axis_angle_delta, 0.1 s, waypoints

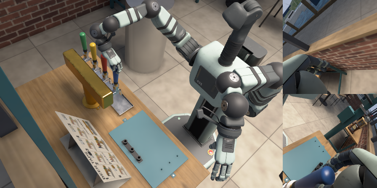R 467 -309 381, 0 0 -100, -13 99 0, 25, tips 13 19 105, 20 58 106, 5 57 105, -8 34 52. L 498 302 542, 1 0 -100, -66 -75 -1, 81, tips 13 10 103, 18 -89 104, 3 -89 105, -11 -90 102. Base. Camera 862 337 1237, -39 -43 -81, -80 60 7

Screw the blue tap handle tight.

right position: 0.0 0.0 0.0; rotation: 0.01 0.00 -1.00 2.8; gripper: 1.1; thumb: 0.1 1.0 -0.2; index: -0.1 -0.6 -0.1; middle: 0.0 -0.4 -0.1; ring: 0.0 0.0 -0.2
left position: -0.1 -0.1 0.0; rotation: 0.29 -0.05 -0.96 0.2
base: 0.0 0.0 0.0
